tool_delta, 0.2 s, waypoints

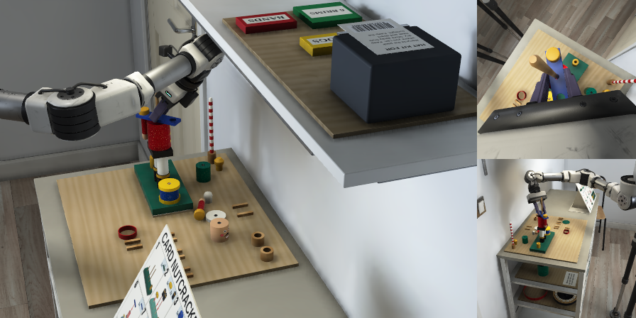R -194 816 1725, -54 80 27, 44 0 90, 30. Base. Camera 1044, 0 48 88, 100 1 0

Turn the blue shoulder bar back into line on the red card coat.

R500499500493500510497 B500500500
